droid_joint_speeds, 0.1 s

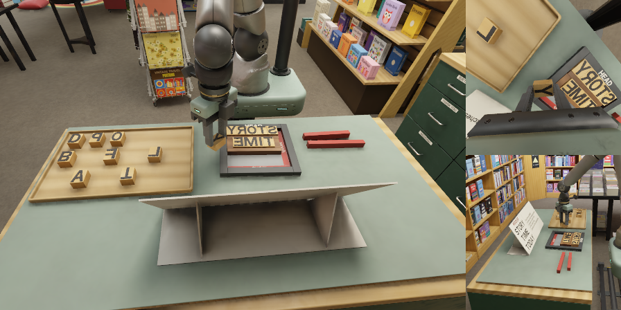R joints 52 15 36 124 -13 44 -54, 408 -139 90, 0 -1 -100, -72 69 0, 39. Torso joints 518. Camera 896 -152 498, -71 8 -70, 10 100 2

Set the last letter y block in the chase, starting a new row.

[0.07, 0.14, 0.38, -0.04, -0.14, 0.00, -1.35, 0.73, 0.000]
